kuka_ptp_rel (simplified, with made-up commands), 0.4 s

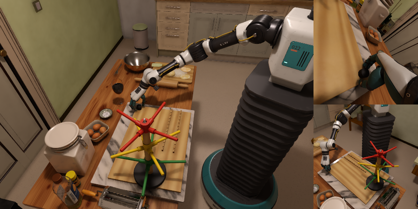R joints -4 56 54 79 -32 -25, 312 -693 796, 0 0 -100, 95 -30 0, 44, tips 15 17 124, 23 76 126, 6 77 126, -10 40 66, -21 39 60. Torso joints 432. Base. Camera 973 15 1712, -56 -47 -69, -62 78 -3

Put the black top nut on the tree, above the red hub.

PTP_REL {A1 -0.22, A2 0.08, A3 0.56, A4 -0.57, A5 0.02, A6 0.86}
GRIP(44.2)
